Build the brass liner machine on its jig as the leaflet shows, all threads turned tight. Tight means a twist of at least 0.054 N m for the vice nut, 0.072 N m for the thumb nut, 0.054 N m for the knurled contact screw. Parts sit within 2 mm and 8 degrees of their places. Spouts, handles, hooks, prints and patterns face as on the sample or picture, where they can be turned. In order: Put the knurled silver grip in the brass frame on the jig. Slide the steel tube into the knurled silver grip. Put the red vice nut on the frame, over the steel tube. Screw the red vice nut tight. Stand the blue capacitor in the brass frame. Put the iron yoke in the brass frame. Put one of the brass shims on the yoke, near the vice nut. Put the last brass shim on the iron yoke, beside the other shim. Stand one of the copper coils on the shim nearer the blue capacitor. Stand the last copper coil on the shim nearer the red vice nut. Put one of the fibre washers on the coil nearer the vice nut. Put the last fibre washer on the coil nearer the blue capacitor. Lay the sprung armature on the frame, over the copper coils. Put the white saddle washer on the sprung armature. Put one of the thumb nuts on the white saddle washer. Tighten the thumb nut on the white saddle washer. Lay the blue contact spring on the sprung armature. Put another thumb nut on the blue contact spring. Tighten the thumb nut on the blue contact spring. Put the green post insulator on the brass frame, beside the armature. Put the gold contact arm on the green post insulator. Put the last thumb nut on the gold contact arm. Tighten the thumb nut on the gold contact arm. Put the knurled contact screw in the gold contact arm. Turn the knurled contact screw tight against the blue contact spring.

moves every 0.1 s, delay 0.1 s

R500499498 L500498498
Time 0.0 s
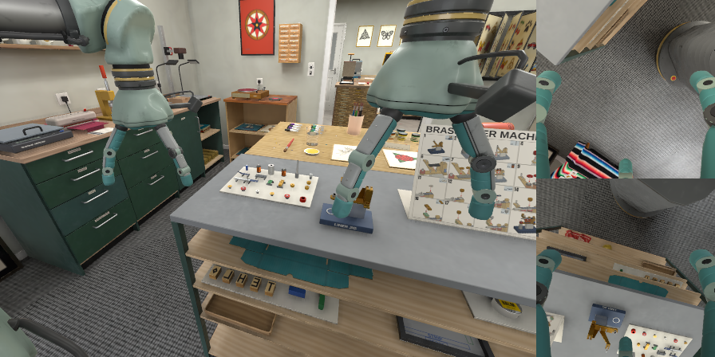C528 R537536309500600500415500552142t500418647i571541647m429541647e578492254 L446550352500600500585500448142t500582647i571459647m429459647e403496296 E531528

R500497498 L500497498
R500492498e499494502 L500492498e501493502
R501484498e499486502 L501484498e501486502
R501476498e499478502 L501476498e501478502
R501470498e497474501 L501470498e503473502
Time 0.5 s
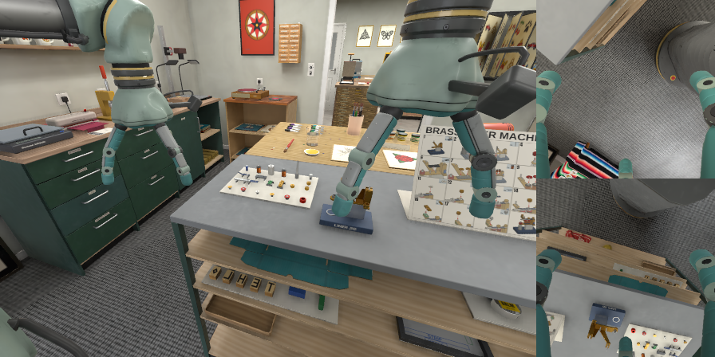C528 R537535309500600500415500552142t500418647i571541647m429541647e578492254 L446550352500600500585500448142t500582647i571459647m429459647e403496296 E531528

R500468498e496473501 L500468498e503472501
R500470498e497474501 L500469499e503472502
R500473498e499475502 L500472499e502474502
R501475499e500476502 L500473499e501475503
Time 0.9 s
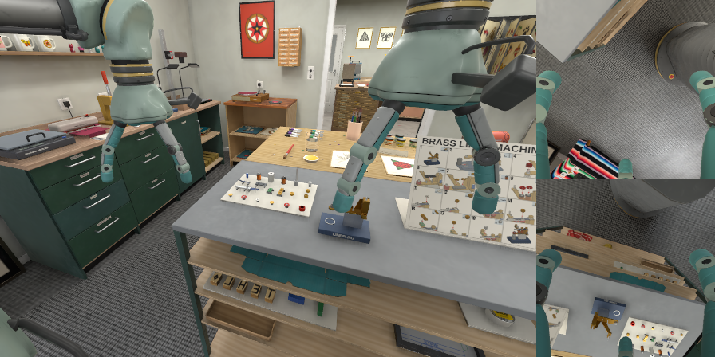C528 R537534309500600500415500552142t500418647i571541647m429541647e577490254 L446548352500600500585500448142t500582647i571459647m429459647e404494296 E531528

R501474499e500476502 L500474498e501475502
R501474499e499476502 L501474498e501475502
R500473498e499475502 L501473498e501475502
R500473498e499475502 L501472498e501474503
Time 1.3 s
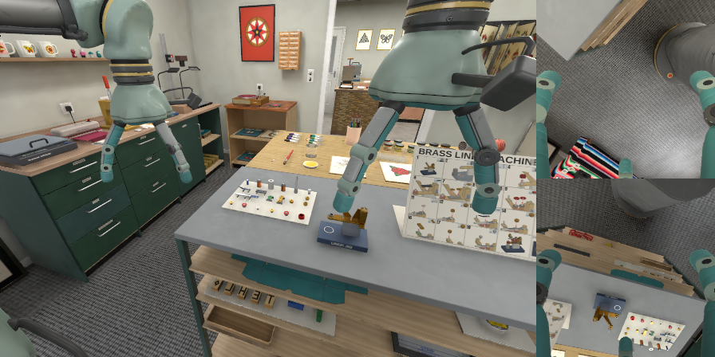C528 R537534309500600500415500552142t500418647i571541647m429541647e577491254 L446549352500600500585500448142t500582647i571459647m429459647e404495296 E531528

R500473498e499474502 L500472498e501474503
R500473498e499474502 L500472498e501474502
R500475498e501476502 L500475499e500475503
R500480498e503479503 L500480499e499478504
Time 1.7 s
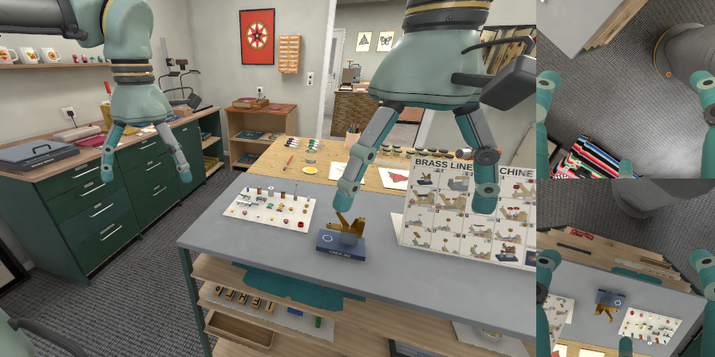C528 R537534309500600500415500552142t500418647i571541647m429541647e577491254 L446548352500600500585500448142t500582647i571459647m429459647e404495296 E531528

Re503487503 L500488498e499486504
hold
R501499498
hold
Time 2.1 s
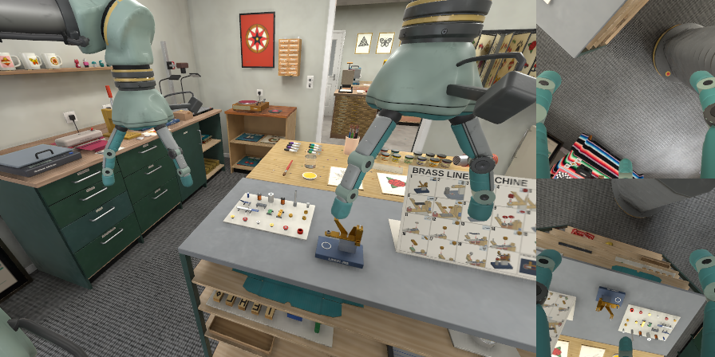C528 R537536309500600500415500552142t500418647i571541647m429541647e578492254 L446551352500600500585500448142t500582647i571459647m429459647e403496296 E531528

hold
hold
L501498498
B501502502
B504508505
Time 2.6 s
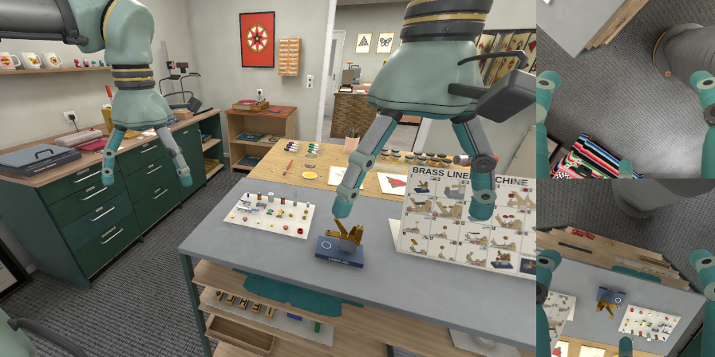C528 R537536309500600500415500552142t500418647i571541647m429541647e578492254 L446550352500600500585500448142t500582647i571459647m429459647e403496296 E531528

B508515510
B512522515
B516529520
B519536524
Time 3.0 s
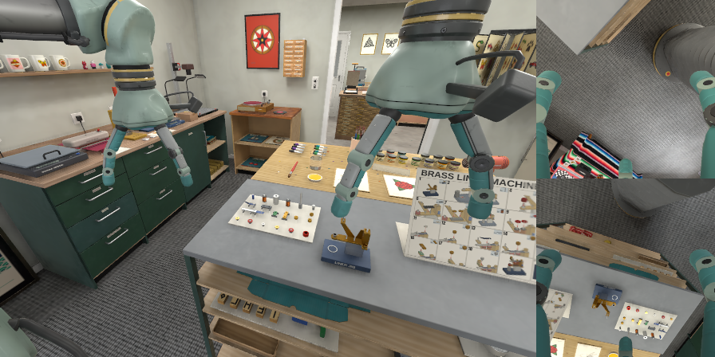C528 R537536310500600500415500552142t500418647i571541647m429541647e577492256 L446550353500600500585500448142t500582647i571459647m429459647e402496298 E531528

B522542528
B524547532
B527552536
B529556539
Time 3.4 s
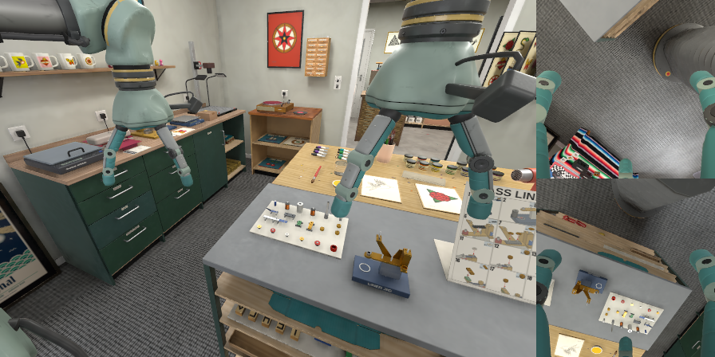C528 R537536310500600500415500552142t500418647i571541647m429541647e577492255 L446550352500600500585500448142t500582647i571459647m429459647e402496297 E531528

B530560541
B532563542
B533566544
B534567545
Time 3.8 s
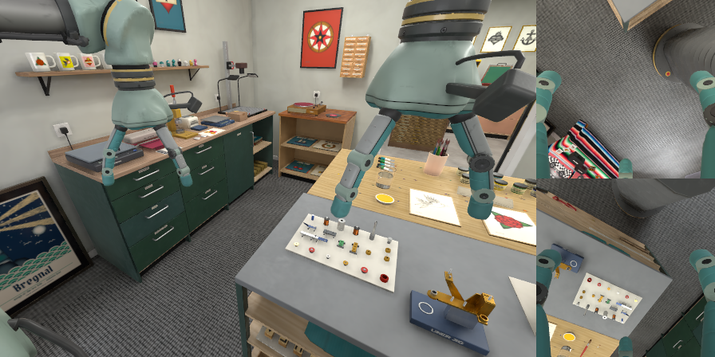C528 R537536310500600500415500552142t500418647i571541647m429541647e577492255 L446550352500600500585500448142t500582647i571459647m429459647e402496296 E531528

B534568546
B534567545
B533566545
B532564544
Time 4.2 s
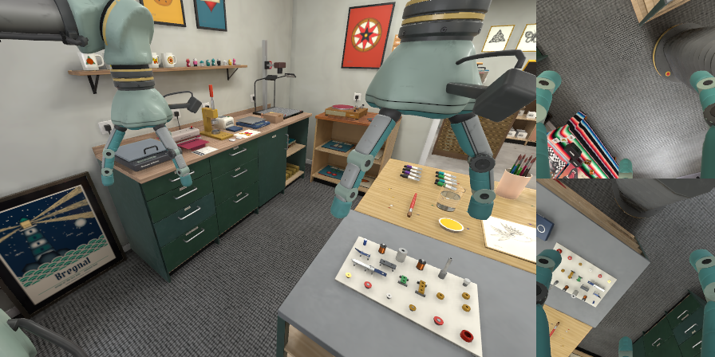C528 R537536309500600500415500552142t500418647i571541647m429541647e576492258 L446550352500600500585500448142t500582647i571459647m429459647e400496297 E531528

B531562542
B530559540
B528555537
B526550534
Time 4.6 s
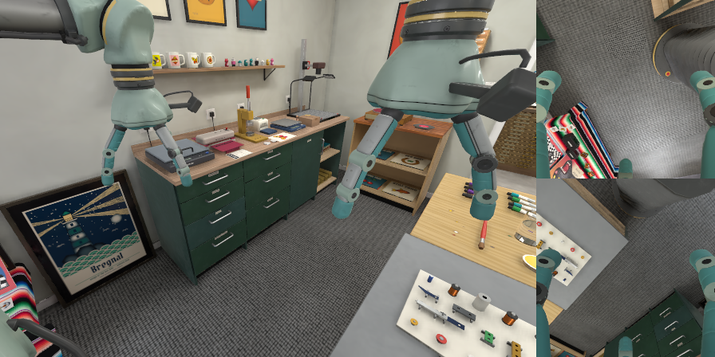C528 R537536309500600500415500552142t500418647i571541647m429541647e578492253 L446550352500600500585500448142t500582647i571459647m429459647e403496295 E531528

B523544530
B520538526
B517532522
B513526517
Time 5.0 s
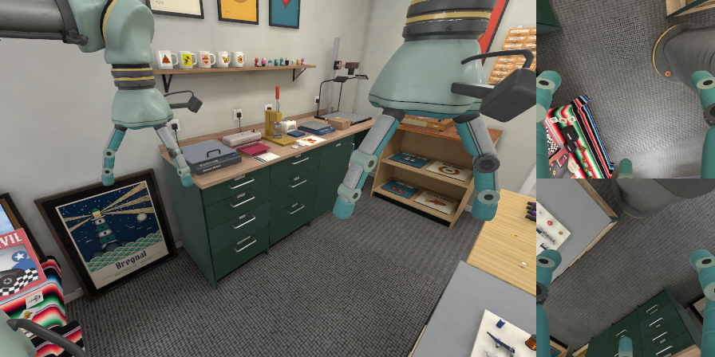C528 R537536309500600500415500552142t500418647i571541647m429541647e578492254 L446550351500600500585500447142t500582647i571459647m429459647e402496295 E531528

B510519513
B506512508
hold
hold
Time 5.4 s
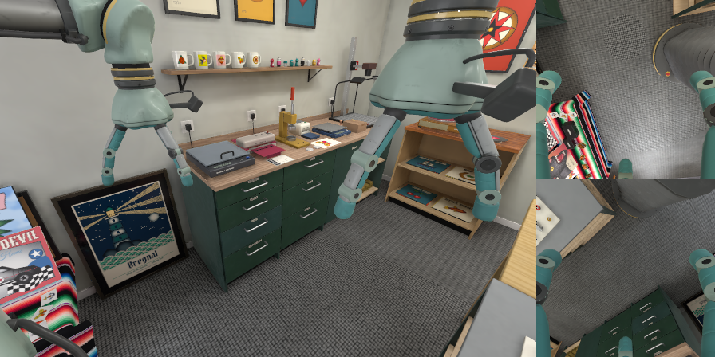C528 R537536309500600500415500552142t500418647i571541647m429541647e580492252 L446550351500600500585500447142t500582647i571459647m429459647e404496295 E531528

hold
hold
hold
hold
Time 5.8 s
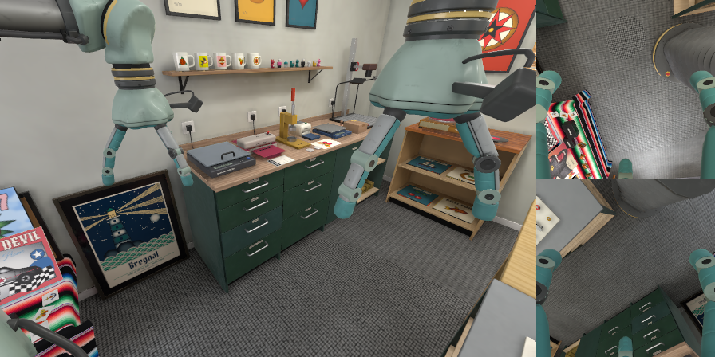C528 R537536309500600500415500552142t500418647i571541647m429541647e578492254 L446550352500600500585500448142t500582647i571459647m429459647e403496296 E531528

hold
hold
hold
L501498497
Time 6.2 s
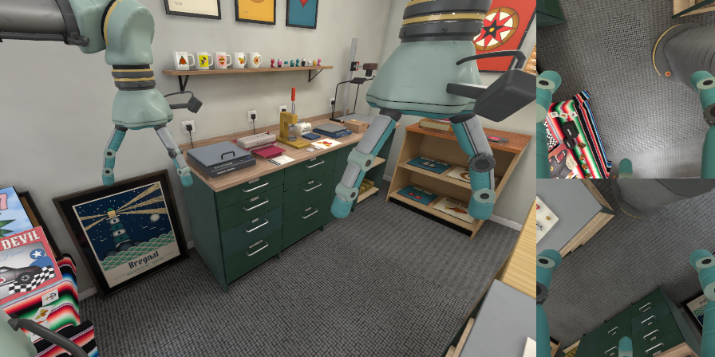C528 R537536309500600500415500552142t500418647i571541647m429541647e579492254 L446550352500600500585500448142t500582647i571459647m429459647e403496296 E531528

R501499497 E490503
L500499499 E466512
E432524
E397536
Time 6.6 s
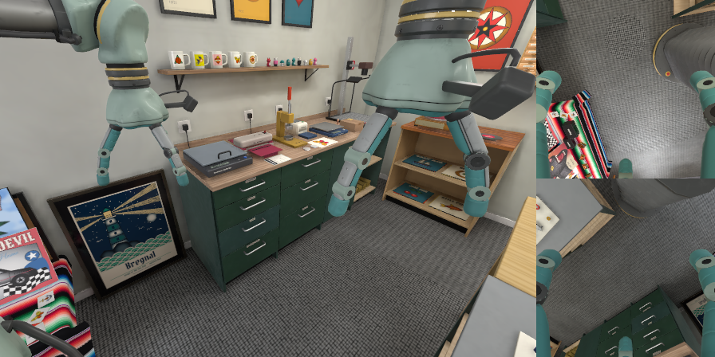C529 R534536311500600500413500550142t500418647i571541647m429541647e577492257 L442550350500600500587500450142t500582647i571459647m429459647e401496293 E529528

E372545
E363548
E370545
E395537
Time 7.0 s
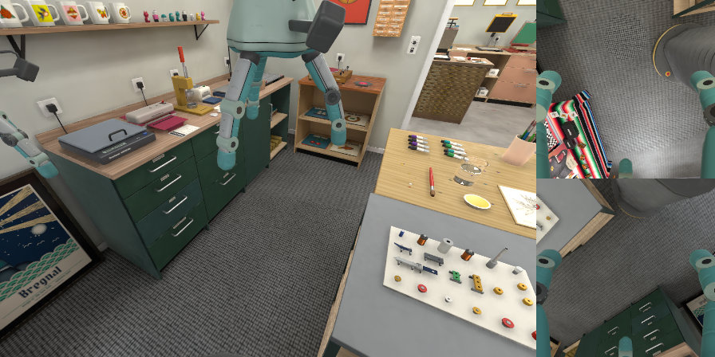C539 R489532318500600500400500500142t500418647i571541647m429541647e553488293 L389546307500600500600500500142t500582647i571459647m429459647e382492237 E500539

E431524
hold
R501499499
hold
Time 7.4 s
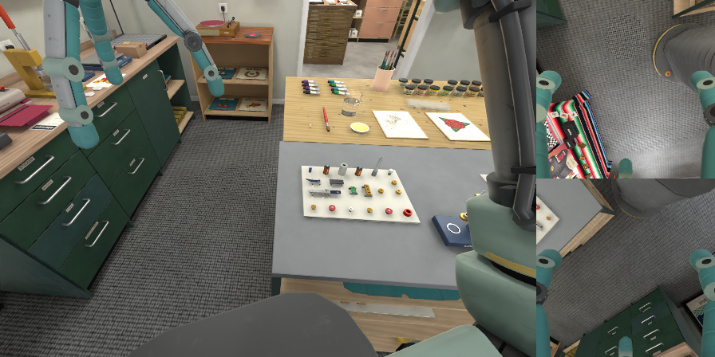C545 R463530312500600500404500471142t500418647i571541647m429541647e532486306 L371544273500600500596500529142t500582647i571459647m429459647e384490204 E483545

hold
hold
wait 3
R501500498499499501500
R499501496498497502500
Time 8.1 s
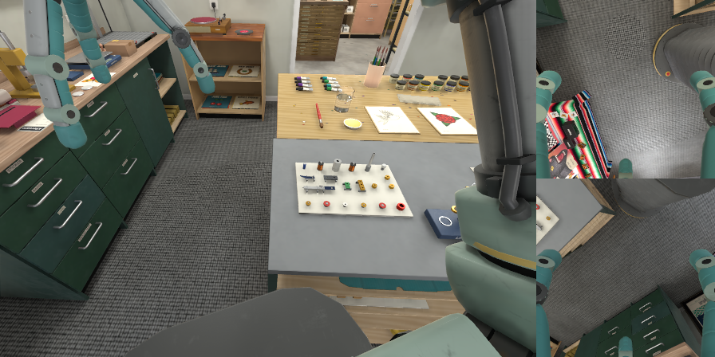C545 R462530312500600500405500469142t500418647i571541647m429541647e531486307 L370544271500600500595500530142t500582647i571459647m429459647e385490202 E482545

R497503494496494503500
R496504493494492504500e498505505
R494505491493490505500e499506506
R493505489491489506500e500507507
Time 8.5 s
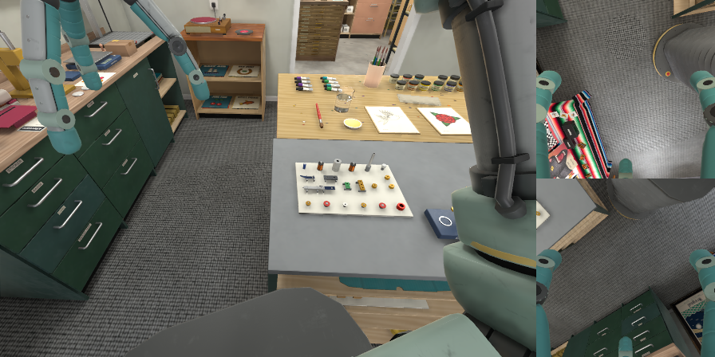C545 R460531310497600495407495463142t500418647i571541647m429541647e531487309 L370544271500600500595500530142t500582647i571459647m429459647e385490202 E482545

R491505485490487508500e500509511
R490505483488486510500e501511513
R488504481487485512500e502513515
R487503479485484514500e502515516
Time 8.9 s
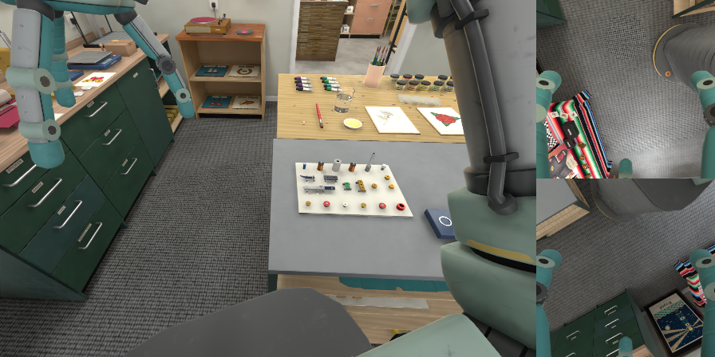C545 R456533305489598482415481451142t500418647i571541647m429541647e532490312 L370544271500600500595500530142t500582647i571459647m429459647e385490202 E482545

R486500477484484516500e502517517
R485497475482484518500e503519518
R484493474481485521500e504521518
R484489474480485523500e504522519
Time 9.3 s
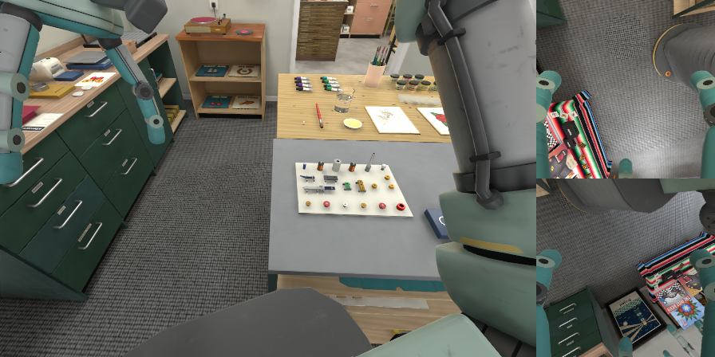C545 R450533297477589460432456442142t500418647i571541647m429541647e533495317 L370544271500600500595500530142t500582647i571459647m429459647e385490202 E482545

R484484474479487525500e505524520
R485478476478489526500e505526521
R485473479476492528500e506527521
R486468484476495529500e507529520
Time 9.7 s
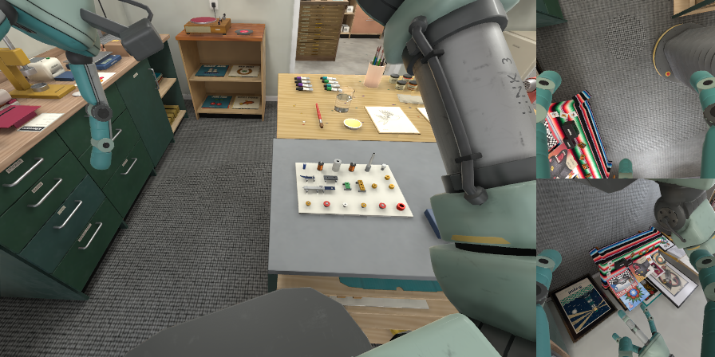C545 R443526286460562433462422450142t500418647i571541647m429541647e536504325 L370544271500600500595500530142t500582647i571459647m429459647e385490201 E482545

R486464491475498530500e508531520
R487460498474502529500e507533520
R488458507473506528500e508534519
R490457517473510527500e509535518
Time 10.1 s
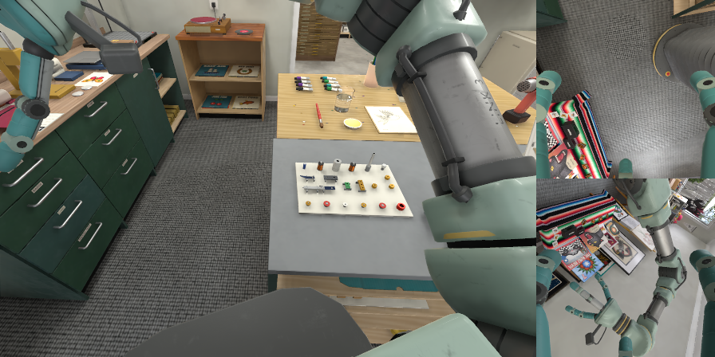C545 R438514284446528421490404473142t500418647i571541647m429541647e538512330 L370544271500600500595500530142t500582647i571459647m429459647e385490201 E482545

R491460527473514524500e510537517
R492464537473518521500e511540517
R493471546473520517500e511540515
R494480555474523513500e512541514
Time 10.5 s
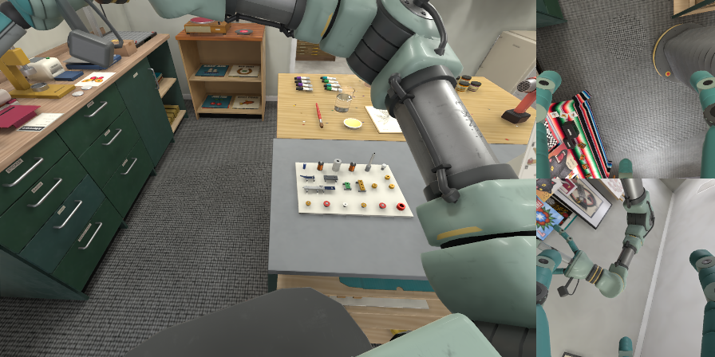C545 R433498296429481432519402507142t500418647i571541647m429541647e543527337 L370544271500600500595500530142t500582647i571459647m429459647e385490201 E482545

R495491561474524508500e513539511
R496503564475525503500e514541510
R498517565476525498500e514541508
R500529563478523493500e514543507
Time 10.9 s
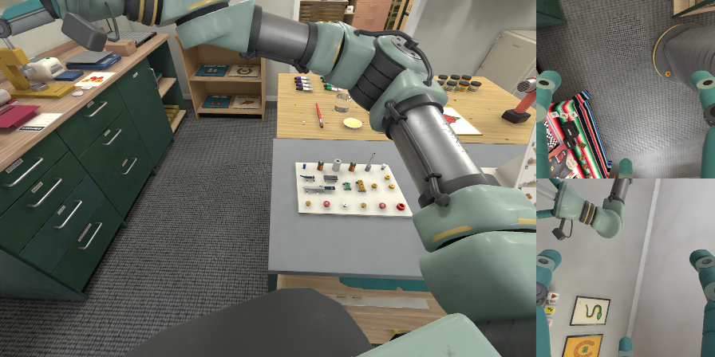C545 R430497319415461464530409528142t500418647i571541647m429541647e548540340 L370544271500600500595500530142t500582647i571459647m429459647e385490201 E482545

R501543559479521488500e515539504
R504553554480519483500 Le499500503
R507565547482517478500e519534500
R513569541485515474500e521530500
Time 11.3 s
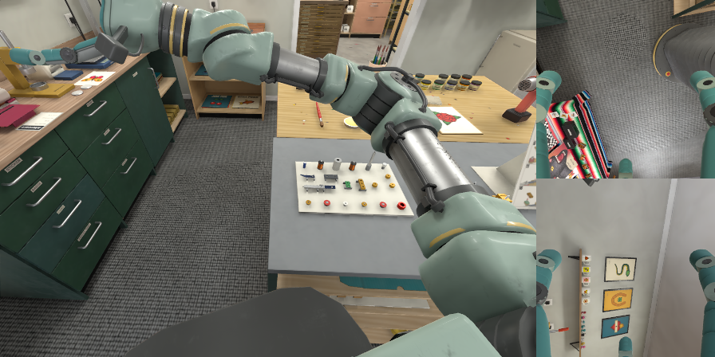C545 R431514340404472494523413543142t500418647i571541647m429541647e554553341 L370543270500600500595500530142t500582647i571459647m429459647e385489201 E482545

R518574534488512472500e523524498 Le498499503
R525575528490509470500e526519497
R531569524492507469500e527509496
R538567520494505468500e526503496
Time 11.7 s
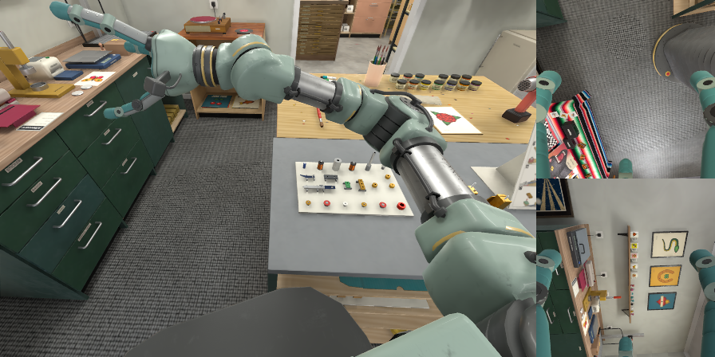C545 R436537351400501508503415552142t500418647i571541647m429541647e560560341 L370543271500600500595500530142t500582647i571459647m429459647e385490201 E482545

R544567517496504467500e528501495
R551563518498503467500e528494495
R559560521500503466500e530488494
R568557526501504464500
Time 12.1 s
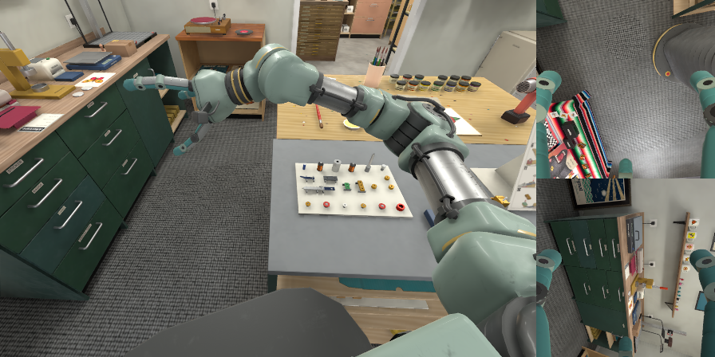C545 R454565359411544512470424557142t500418647i571541647m429541647e573561338 L370544270500600500595500530142t500582647i571459647m429459647e384490201 E482545

R578552530501505463500
R588544533501506463500e532471489
R595537532501506465500e532470487
R599529528500506467500e532470485
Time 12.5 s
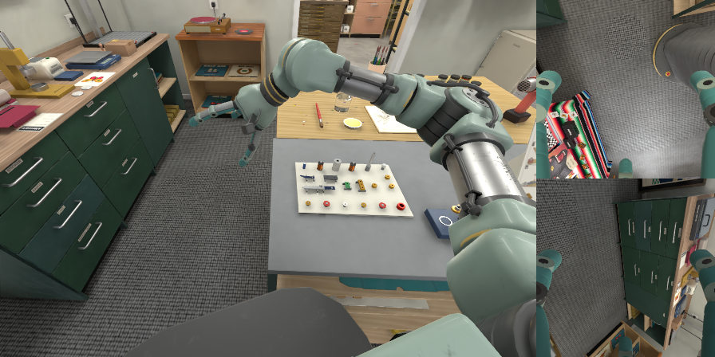C545 R484583370438577517444442559142t500418647i571541647m429541647e585551334 L370544271500600500595500530142t500582647i571459647m429459647e384490201 E482545

R598522522498505470500e530474484
R595516515496505473500e526479485
R590511509495504476500e525482484
R585508504494503478500e523485484
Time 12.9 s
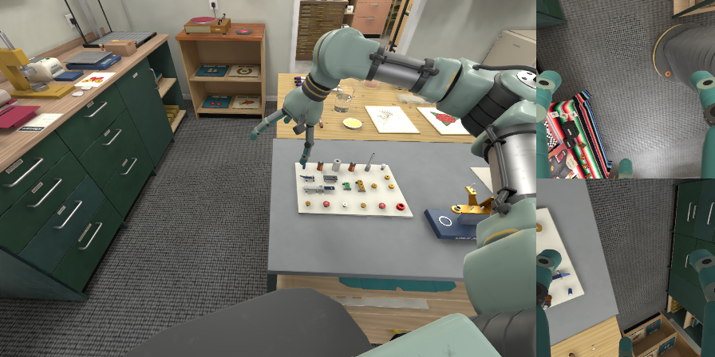C545 R514590376464592517433462564142t500418647i571541647m429541647e593545330 L370544271500600500595500530142t500582647i571459647m429459647e384490201 E482545

R578505500493503481500e520487485
R571503497493503484500e518490486
R563501494493502487500e516491487
R555500493494502489500
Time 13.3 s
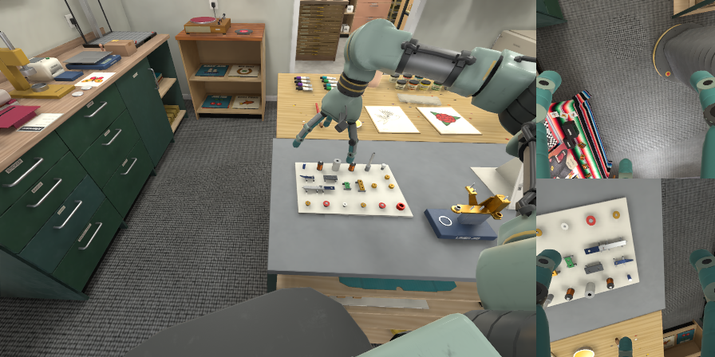C545 R541592375485598510429482569142t500418647i571541647m429541647e602540324 L370544271500600500595500530142t500582647i571459647m429459647e384490201 E482545

R547500492494501490500
R540500492495501492500
R532500492495501494500
R525499493496501496500
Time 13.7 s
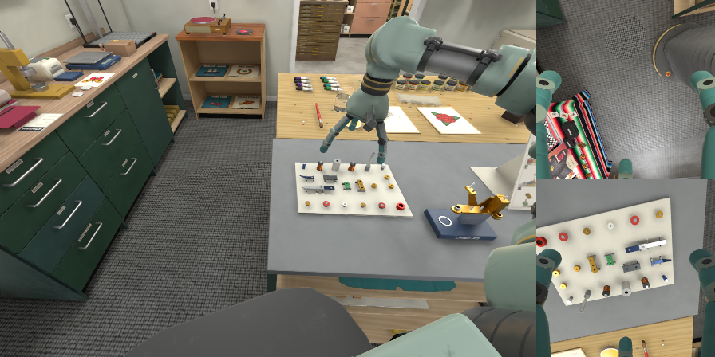C545 R558593373496600503429495570142t500418647i571541647m429541647e607539319 L370544271500600500595500530142t500582647i571459647m429459647e384490201 E482545

R518499495497500497500
R511499496
hold
R501498498500500499500
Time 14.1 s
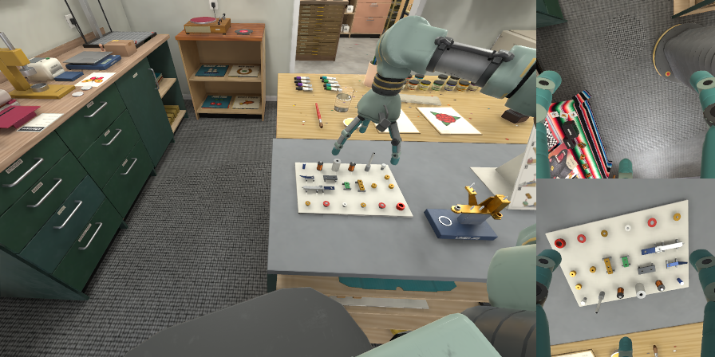C545 R564593371499600500429500571142t500418647i571541647m429541647e610539317 L370544271500600500595500530142t500582647i571459647m429459647e384490201 E482545

R500498499
hold
hold
hold
hold
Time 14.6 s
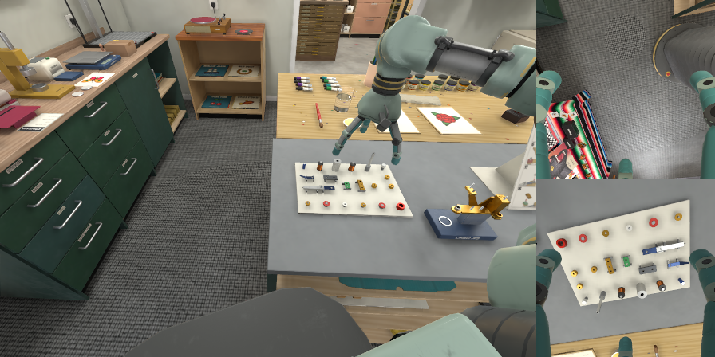C545 R564593371500600500429500571142t500418647i571541647m429541647e609539317 L370544271500600500595500530142t500582647i571459647m429459647e384490201 E482545

R500498498
hold
hold
R500498498
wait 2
R500501503t500508500i493496500m507496500
R500504508t500512500i490494500m510494500
R499506513t500511500i490494500m510494500
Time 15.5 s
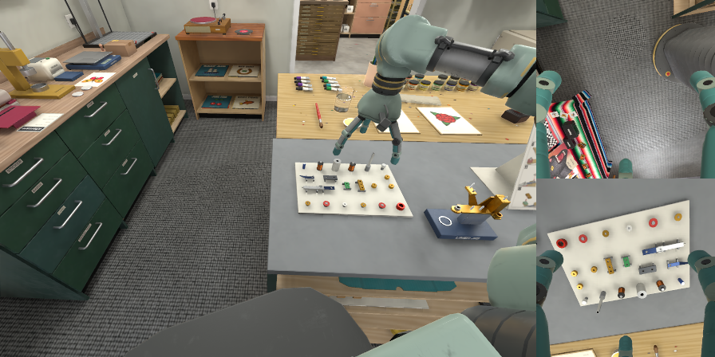C545 R564593371500600500429500571138t500423647i567539647m433539647e609539317 L370544271500600500595500530142t500582647i571459647m429459647e384490201 E482545

R498506514t500509499i491495499m509495499
R498506514t500506500i491495500m509495500
R498506513t500505500i490495500m510495500
R499506513t500505500i490494500m510494500
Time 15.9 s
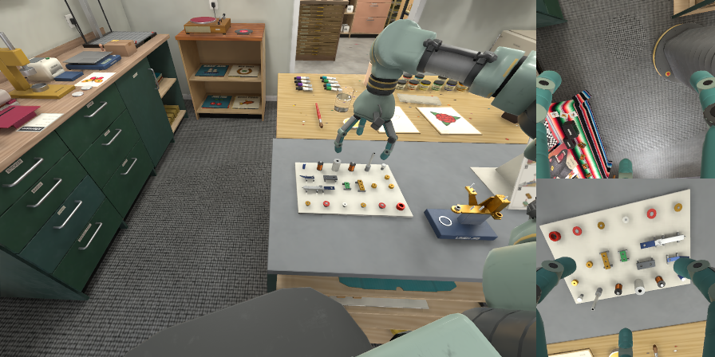C545 R563596376500600499429500570112t500434647i555532647m445532647e606540320 L370544271500600500595500530142t500582647i571459647m429459647e384490201 E482545

R498506513t500507500i490494500m510494500
R498507513t500508500i490494500m510494500e488502509
R498508512t500508500i490494500m510494500e489502508
R499508512t500508500i490494500m510494500
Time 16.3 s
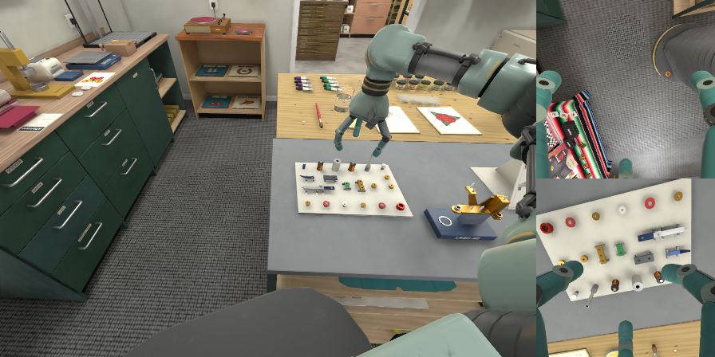C545 R563599382500600500429500571085t500444647i541524647m459524647e602541323 L370544271500600500595500530142t500582647i571459647m429459647e384490201 E482545

R499509511t500508500i490494500m510494500
R499509511t500509500i489494500m511494500
R499510511501500500500t500511500i489494500m511494500
R499510511t500512500i489494500m511494500
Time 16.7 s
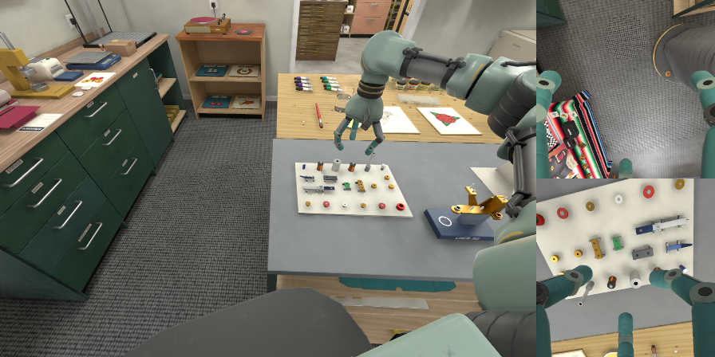C545 R562602386500600500429500570063t500453647i531518647m469518647e600542325 L370544271500600500595500530142t500582647i571459647m429459647e384490201 E482545

R499511510t500512500i495497500m505497500
R499511509t500512500i496497500m504497500
R498511509t500512500
R499511509t500506498i489494496m511494496
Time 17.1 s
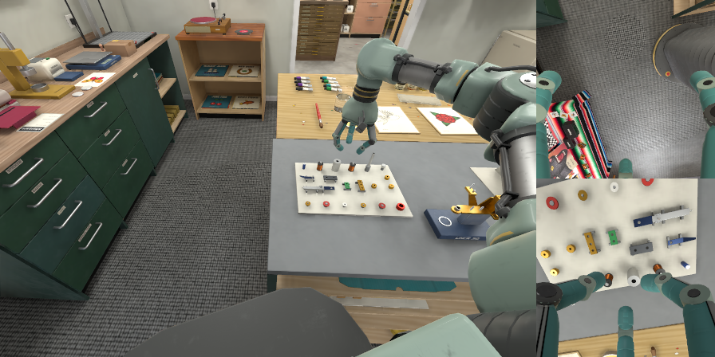C545 R562607390500600500429500571041t500468647i523513647m477513647e597545328 L370544271500600500595500530142t500582647i571459647m429459647e384490201 E482545

R499511509t500503500i499500500m501500500
R499512509t500502500m499501500
R499512509
R499512508
